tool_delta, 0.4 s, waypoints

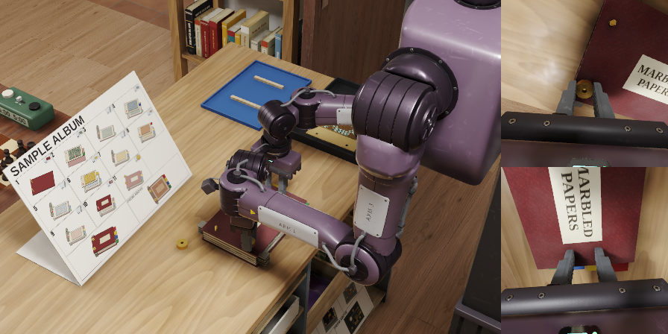R 54 1154 1255, 0 100 0, -83 0 56, 30. L -6 1148 1084, 0 100 0, 31 0 95, 23. Base. Camera 1204, 0 65 76, 100 0 0

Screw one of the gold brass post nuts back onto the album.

R500499502500500500500 L500499502500500576510 B500500500
